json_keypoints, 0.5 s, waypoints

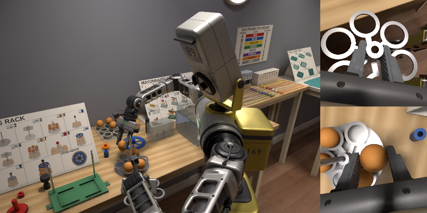R 440 -202 976, 25 39 -89, 85 -53 0, 41. L 305 92 988, 3 -72 -70, -100 -3 0, 23. Base. Camera 198 770 1617, 6 -91 -41, -100 -7 0
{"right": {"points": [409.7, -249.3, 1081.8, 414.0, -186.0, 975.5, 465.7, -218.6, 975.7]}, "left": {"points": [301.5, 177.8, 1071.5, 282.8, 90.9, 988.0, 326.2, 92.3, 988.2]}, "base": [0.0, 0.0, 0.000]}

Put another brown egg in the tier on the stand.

{"right": {"points": [409.7, -240.2, 1075.5, 413.1, -177.2, 969.6, 462.0, -205.4, 969.4]}, "left": {"points": [301.2, 178.1, 1071.5, 294.3, 91.6, 988.0, 314.3, 92.2, 988.1]}}
